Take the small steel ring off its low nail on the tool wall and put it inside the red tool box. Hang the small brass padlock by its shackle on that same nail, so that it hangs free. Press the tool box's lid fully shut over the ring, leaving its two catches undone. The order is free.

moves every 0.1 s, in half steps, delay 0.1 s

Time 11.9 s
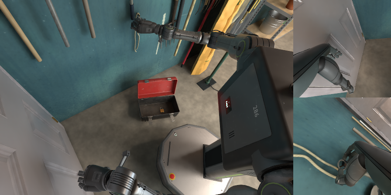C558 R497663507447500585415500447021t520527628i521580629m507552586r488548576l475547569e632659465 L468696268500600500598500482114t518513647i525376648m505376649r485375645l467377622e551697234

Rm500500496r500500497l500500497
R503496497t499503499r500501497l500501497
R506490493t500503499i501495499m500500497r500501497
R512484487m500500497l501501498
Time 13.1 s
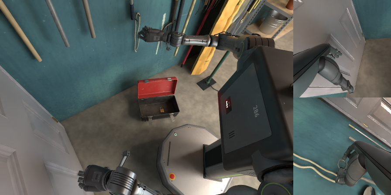C558 R511671488444511582417499444021t520528629i521580630m507553577r488550569l474549563e646658463 L468696268500600500598500482114t518513647i525376648m505376649r485375645l467377622e551697234

R562584422466496483500
R561586425463498482500
R559590426461500483500
R559592430461502483500
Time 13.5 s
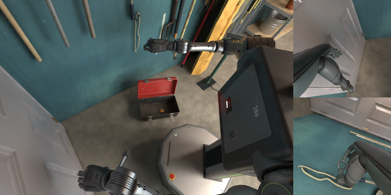C558 R520685476445530578418496443021t520528629i521580630m507553577r488550569l474549563e655662457 L468696268500600500598500482114t518513647i525376648m505376649r485375645l467377622e551697235

R558594433459502484500
R554594434459504482500
R553596437459506482500
R552600439459508482500
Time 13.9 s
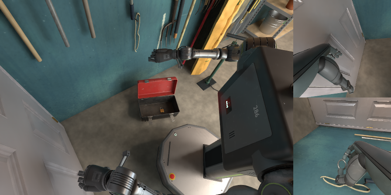C558 R532704463451555568416490447021t520528629i521580630m507553577r488550569l474549563e663669448 L468696268500600500598500482114t518513647i525376648m505376649r485375645l467377622e551697235

R550602442457508482500
R547604443456508481500
R544606447458510480500
R541608452458510480500
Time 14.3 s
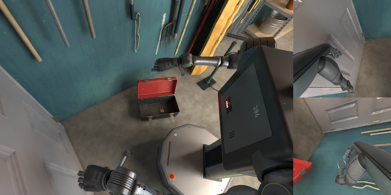C558 R540724452461575554412487454021t520528629i521580630m507553577r488550569l474549563e667676437 L468696268500600500598500482114t518513647i525376648m505376649r485375645l467377622e551697235

R540610454460510479500
R537612458460512479500
R532616462459512477500
R528618466459514477500
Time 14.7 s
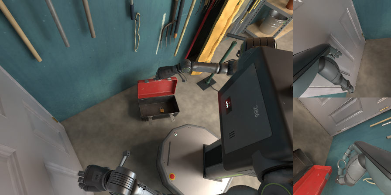C558 R548744444474590536408488463021t520528629i521580630m507553577r488550569l474549563e667683428 L468696268500600500598500482114t518513647i525376648m505376649r485375645l467377622e551697235

R524620474459514477500
R519620478461516476500
R513614484465514477500
R509602490469514480500
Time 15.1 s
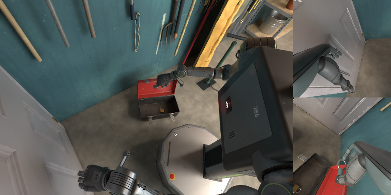C558 R552766438490598514404494474021t520528629i521580630m507553577r488550569l474549563e661689422 L468696268500600500598500482114t518513647i525376648m505376649r485375645l467377622e551697235

R506580493477512485500
R505556496483508489500
R503530497
R502510499497502497500
